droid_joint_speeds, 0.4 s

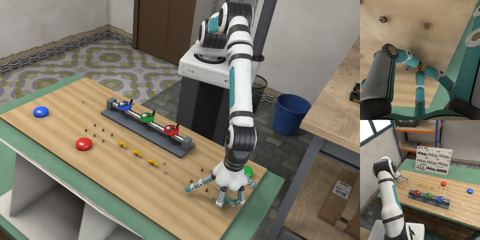R joints -22 54 72 0 54 -8, 669 251 22, 0 0 -100, 87 50 0, 18, tips 0 -17 133, 113 -36 129, 10 13 133, -10 14 133, -111 -36 131. Torso joints 602. Base. Camera 1396 268 812, -78 -21 -58, -34 93 12

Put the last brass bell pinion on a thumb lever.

[0.00, 0.00, 0.00, 0.00, 0.00, 0.00, 0.96, 0.000, 0.011, 0.000, 0.000, 0.000, 0.000, -0.008, -0.010, 0.000, 0.008, -0.010, 0.000, 0.000, 0.000, 0.000, 0.000, 0.000, 0.000, 0.000]
